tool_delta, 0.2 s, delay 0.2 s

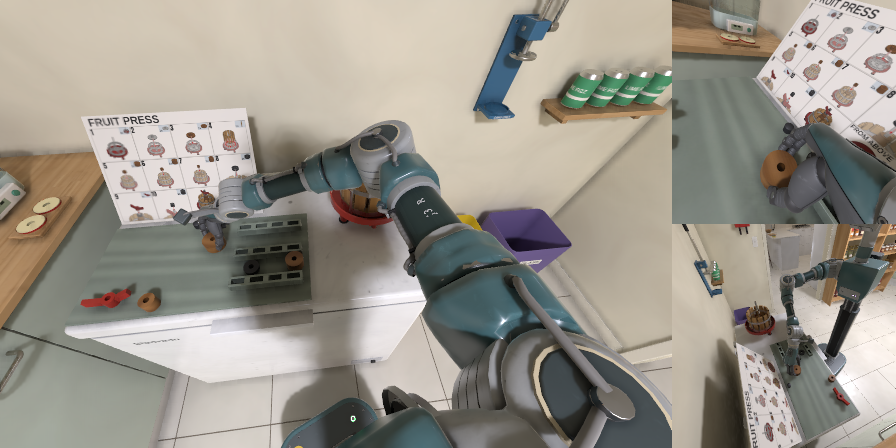R -335 561 407, -23 95 -20, -67 0 74, 49, tips 15 15 124, 24 79 126, 6 79 125, -10 40 64, -21 40 58. Base. Camera 597, 0 77 63, 100 0 0

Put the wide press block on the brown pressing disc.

R510500466500500500484t501521496i499488498m500488497r500500496l500500496 B500500500
